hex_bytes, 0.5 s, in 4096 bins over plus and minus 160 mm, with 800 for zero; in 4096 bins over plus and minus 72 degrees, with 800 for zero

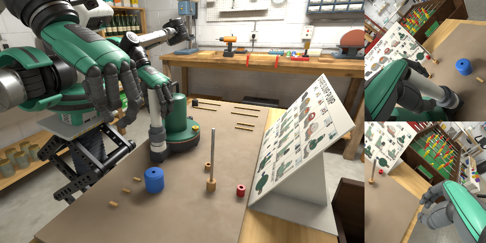R -105 129 293, 0 100 0, 94 0 -34, 16, tips 15 32 124, 24 63 125, 6 62 125, -10 40 66, -22 39 59. L -82 243 584, 8 99 -7, -76 11 64, 50, tips 15 -14 125, 24 -79 125, 6 -79 125, -10 -40 66, -22 -39 60. Base. Camera 1254, -1 43 90, 100 3 0

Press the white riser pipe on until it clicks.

800800800800800800D578008008008008008008008008008008008008008008007FD80A88B80080080079B800800800800800800800800800800800800800800800800800800
